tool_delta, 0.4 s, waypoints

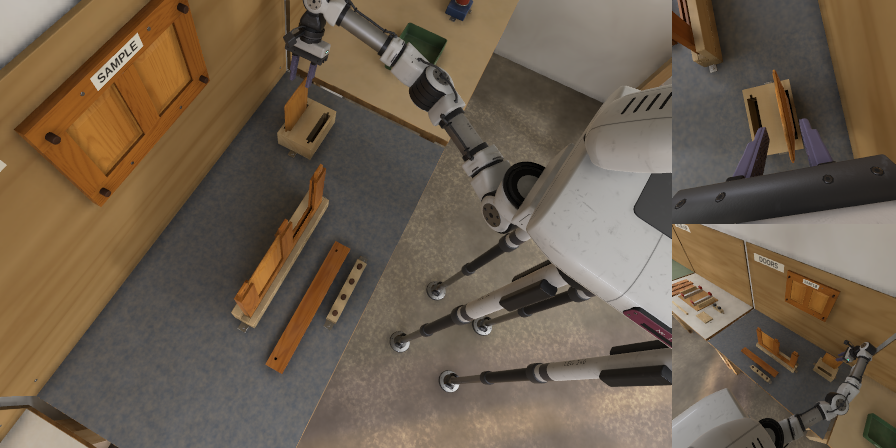R -14 934 824, -17 92 -34, -89 1 46, 41. Base. Camera 1143, 9 92 37, 100 -9 0

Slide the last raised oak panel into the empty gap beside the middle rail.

R503502555499500500500 B500500500
